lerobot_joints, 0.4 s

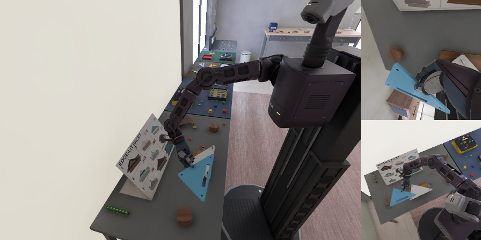R joints 87 4 -142 58 2 58 -123, 452 97 890, -58 81 -8, 5 -6 -100, 0, tips 13 33 104, 21 45 105, 5 44 105, -8 36 47, -18 35 43. Torso joints 700. Base. Camera 476 599 1501, 3 -81 -59, -100 -1 -3
{"j1.pos": 86.8, "j2.pos": 3.6, "j3.pos": -141.7, "j4.pos": 58.2, "j5.pos": 2.1, "j6.pos": 57.7, "j7.pos": -123.1, "grip.pos": 0, "thumb_x.pos": 12.9, "thumb_y.pos": 32.6, "thumb_z.pos": 104.4, "index_x.pos": 20.9, "index_y.pos": 44.9, "index_z.pos": 104.6, "middle_x.pos": 5.5, "middle_y.pos": 44.3, "middle_z.pos": 104.8, "ring_x.pos": -8.4, "ring_y.pos": 36.2, "ring_z.pos": 46.6, "little_x.pos": -18.5, "little_y.pos": 34.7, "little_z.pos": 43.1, "t1.pos": 700.3, "forward.pos": 0.0, "left.pos": 0.0, "turn_left.pos": 0.0}

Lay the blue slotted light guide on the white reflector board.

{"j1.pos": 86.6, "j2.pos": 3.4, "j3.pos": -141.7, "j4.pos": 57.9, "j5.pos": 2.1, "j6.pos": 57.8, "j7.pos": -123.0, "grip.pos": 0, "thumb_x.pos": 18.6, "thumb_y.pos": 72.7, "thumb_z.pos": 77.0, "index_x.pos": 15.0, "index_y.pos": 27.1, "index_z.pos": 94.6, "middle_x.pos": 2.8, "middle_y.pos": 23.2, "middle_z.pos": 89.8, "ring_x.pos": -8.5, "ring_y.pos": 35.5, "ring_z.pos": 47.0, "little_x.pos": -18.1, "little_y.pos": 34.7, "little_z.pos": 43.2, "t1.pos": 700.3, "forward.pos": -24.9, "left.pos": -99.8, "turn_left.pos": 0.0}
